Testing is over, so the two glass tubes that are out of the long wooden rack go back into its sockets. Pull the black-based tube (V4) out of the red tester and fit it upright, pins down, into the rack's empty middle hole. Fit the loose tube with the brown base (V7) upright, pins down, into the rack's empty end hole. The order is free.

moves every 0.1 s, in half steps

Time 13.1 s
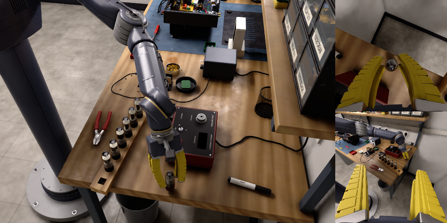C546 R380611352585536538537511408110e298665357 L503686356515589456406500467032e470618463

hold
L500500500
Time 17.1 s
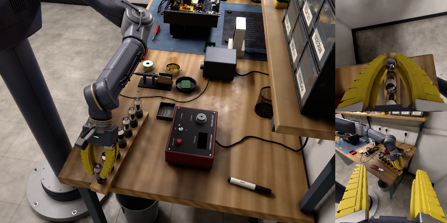C546 R380611352585536538537511408110e298665357 L449681361489588454403500524019e474620472

L500512500
L500510500
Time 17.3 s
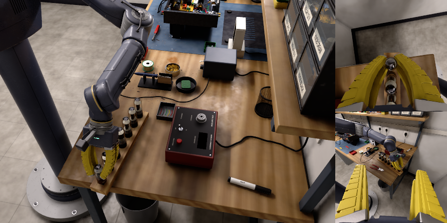C546 R380611352585536538537511408110e298665357 L449682361489588454403500524019e474621472

L500510500
L500512500
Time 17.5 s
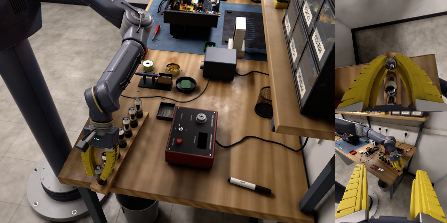C546 R380611352585536538537511408110e298665357 L449683361489588454403500524019e474622472

L500514500
L500500500
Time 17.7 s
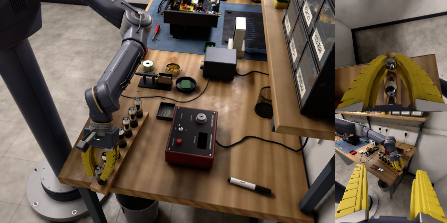C546 R380611352585536538537511408110e298665357 L449683360489588454403500524019e474622472

hold
hold
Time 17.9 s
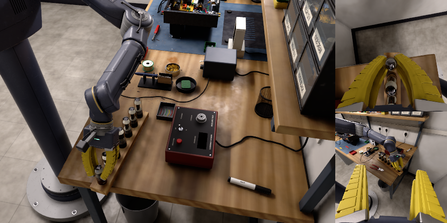C546 R380611352585536538537511408110e298665357 L449683360489588454403500524018e474621472

hold
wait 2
L500500500500500500523
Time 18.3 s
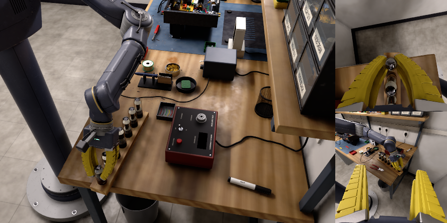C546 R380611352585536538537511408110e298665357 L449683361489588454403500524018e474621472

hold
hold
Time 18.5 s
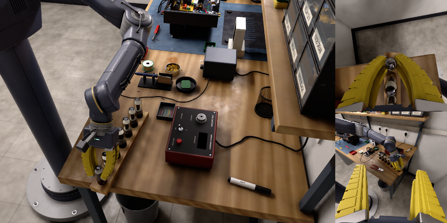C546 R380611352585536538537511408110e298665357 L449683361489588454403500524026e474621472

hold
hold
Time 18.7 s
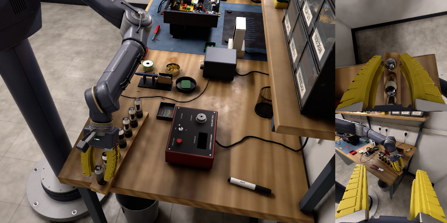C546 R380611352585536538537511408110e298665357 L449683361489588454403500524043e474621472

hold
L500498500
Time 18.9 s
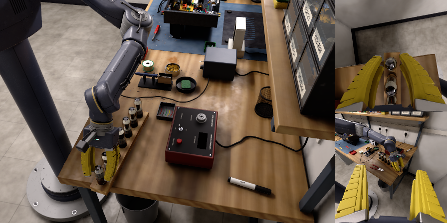C546 R380611352585536538537511408110e298665357 L449683361489588454403500524043e474621472

L500484500
L500464500
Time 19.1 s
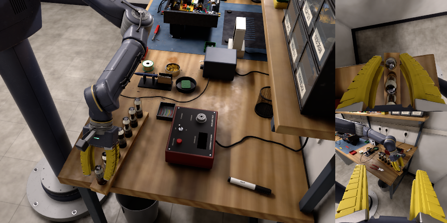C546 R380611352585536538537511408110e298665357 L449681361489588454403500524043e474621472

L500436502
L497416508
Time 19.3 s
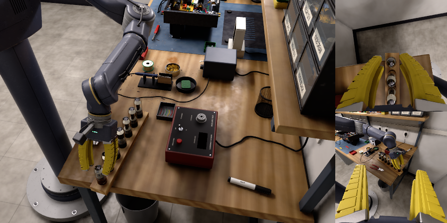C546 R380611352585536538537511408110e298665357 L449673361489588454403501524043e476617472

L492412523500500502500
L485418540
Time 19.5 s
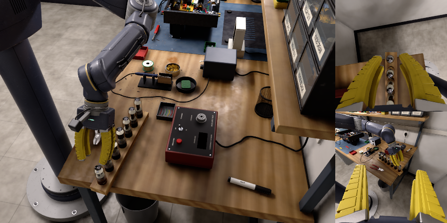C546 R380611352585536538537511408110e298665357 L448664364489588453403500524043e479611473

L481430550
L479442549
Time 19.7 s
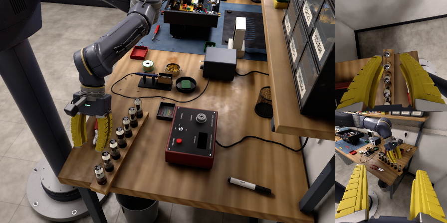C546 R380611352585536538537511408110e298665357 L446656370489588453403500524043e482606477

L485458538
L491474527
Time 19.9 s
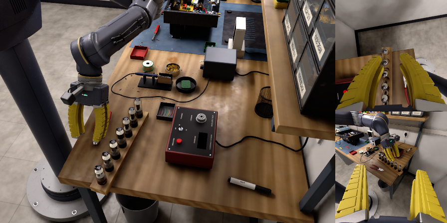C546 R380611352585536538537511408110e298665357 L444652373489588453403500524043e485603480

L494488513
hold
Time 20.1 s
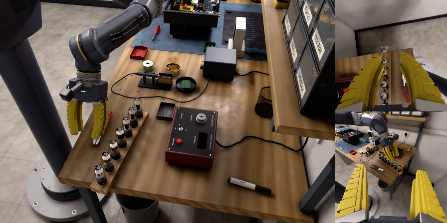C546 R380611352585536538537511408110e298665357 L444651375488588453403500524043e485602481

hold
hold
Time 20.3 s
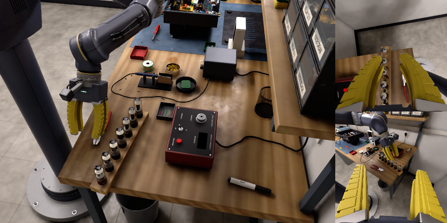C546 R380611352585536538537511408110e298665357 L444651375488588454403500524043e485602481

L500500500
hold
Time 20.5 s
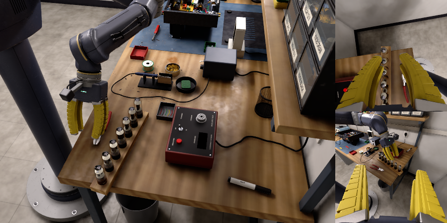C546 R380611352585536538537511408110e298665357 L444651375488588454403500524043e485602481

hold
hold
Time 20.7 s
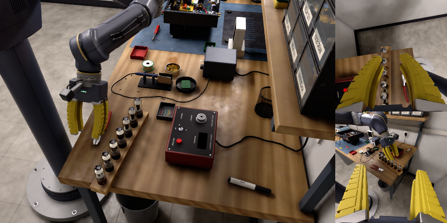C546 R380611352585536538537511408110e298665357 L444651375488588454403500524043e485602481

done
